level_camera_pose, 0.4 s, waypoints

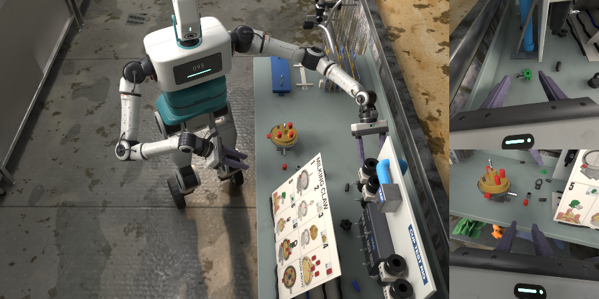R 17 1252 915, 80 60 7, 8 1 -100, 40. L 522 1266 896, 11 65 -75, -99 0 -14, 75. Base. Camera 1327, -4 79 62, 100 5 0
R504813479580560507508501400040 L631816474511565425401500486075 B500500500

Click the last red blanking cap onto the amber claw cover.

R537818480578562513517500401040 L631817474511565425401500486075
